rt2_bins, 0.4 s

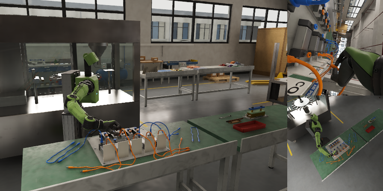R 472 -649 1023, 87 -21 -44, 29 95 12, 0, tips 18 36 105, 19 56 107, 6 46 63, -10 44 56. Base. Camera 731 -2034 1629, -8 97 -24, 100 9 1

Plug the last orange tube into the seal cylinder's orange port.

0 129 144 108 85 94 152 255 128 128 128 128 128 128 128 128 128 128 128 128 128 128 128
